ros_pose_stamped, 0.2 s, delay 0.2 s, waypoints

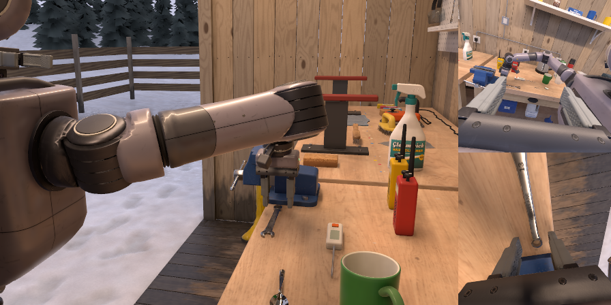R 497 -435 30, 10 -1 -99, 0 100 -1, 47. L 348 88 362, -7 -100 -7, -99 6 8, 94. Camera -489 -574 396, 94 25 -24, 25 -97 -1
right_pose: {position: {x: 0.4974, y: -0.4351, z: 0.0300}, orientation: {x: 0.001, y: 0.999, z: -0.006, w: 0.050}}
right_gripper: {position: 0.0469}
left_pose: {position: {x: 0.3481, y: 0.0880, z: 0.3623}, orientation: {x: 0.521, y: -0.513, z: 0.445, w: 0.516}}
left_gripper: {position: 0.0940}

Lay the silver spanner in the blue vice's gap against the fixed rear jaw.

right_pose: {position: {x: 0.5017, y: -0.4361, z: 0.0260}, orientation: {x: 0.005, y: 0.999, z: -0.005, w: 0.050}}
left_pose: {position: {x: 0.3481, y: 0.0881, z: 0.3623}, orientation: {x: 0.521, y: -0.513, z: 0.445, w: 0.517}}
